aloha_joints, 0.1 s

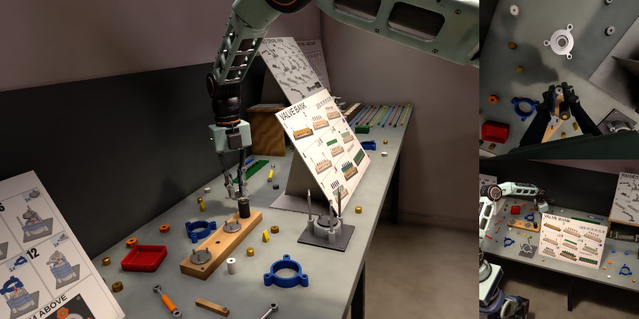R joints -2 57 -33 75 33 57 6, 611 -177 69, 1 0 -100, -68 -74 0, 16. Torso joints 392. Base. Camera 181 474 411, 50 -80 -31, -86 -49 -12
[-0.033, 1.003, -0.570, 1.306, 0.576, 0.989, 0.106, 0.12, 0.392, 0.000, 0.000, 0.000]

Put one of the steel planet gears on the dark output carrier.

[-0.072, 0.922, -0.633, 1.327, 0.564, 1.074, 0.139, 0.00, 0.391, 0.000, 0.000, 0.000]
